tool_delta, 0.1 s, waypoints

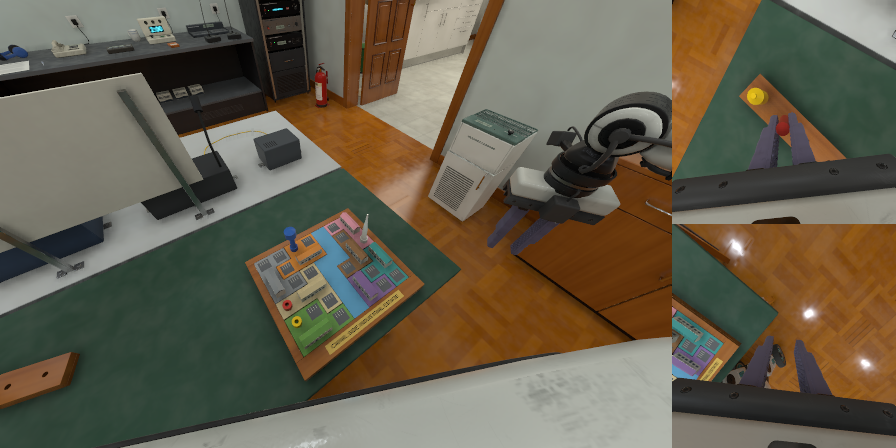R 357 394 268, 0 100 0, 92 0 -39, 34. L -698 485 11, -23 97 7, 30 0 95, 16. Base. Camera 1342, 0 77 63, 100 0 0

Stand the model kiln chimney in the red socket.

R500500500 L503500484500500501485 B500500500
